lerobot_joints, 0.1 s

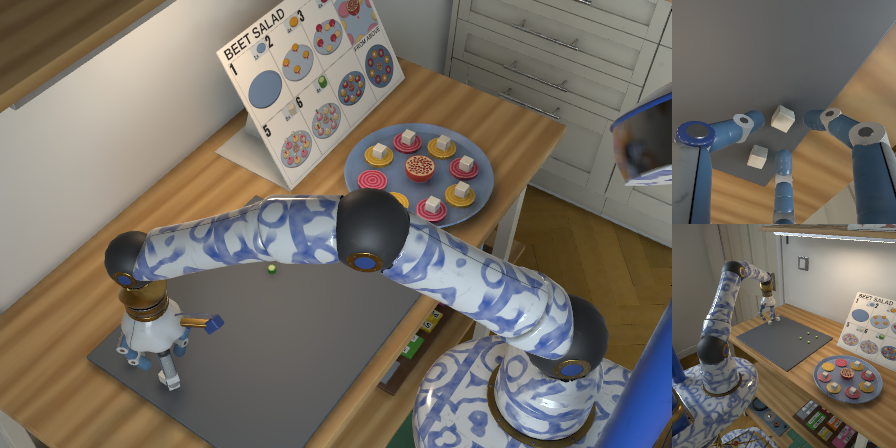R joints -34 46 -10 72 8 63 -66, 559 275 60, -1 0 -100, 0 100 0, 44, tips 0 -30 146, 26 15 147, -26 15 147. Torso joints 520. Base. Camera -30 672 1127, 38 -55 -75, -82 -57 0
{"j1.pos": -34.3, "j2.pos": 46.2, "j3.pos": -9.6, "j4.pos": 71.7, "j5.pos": 8.0, "j6.pos": 63.1, "j7.pos": -65.9, "grip.pos": 31, "thumb_x.pos": 0.0, "thumb_y.pos": -29.6, "thumb_z.pos": 146.3, "index_x.pos": 25.8, "index_y.pos": 14.8, "index_z.pos": 146.6, "middle_x.pos": -26.3, "middle_y.pos": 14.9, "middle_z.pos": 146.8, "t1.pos": 520.0, "forward.pos": 0.0, "left.pos": 0.0, "turn_left.pos": 0.0}

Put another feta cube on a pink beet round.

{"j1.pos": -34.1, "j2.pos": 47.6, "j3.pos": -9.5, "j4.pos": 71.9, "j5.pos": 8.2, "j6.pos": 61.5, "j7.pos": -65.4, "grip.pos": 22, "thumb_x.pos": 0.0, "thumb_y.pos": -22.1, "thumb_z.pos": 146.3, "index_x.pos": 18.3, "index_y.pos": 10.8, "index_z.pos": 146.6, "middle_x.pos": -18.8, "middle_y.pos": 10.4, "middle_z.pos": 146.8, "t1.pos": 519.9, "forward.pos": 0.1, "left.pos": -0.1, "turn_left.pos": 0.0}
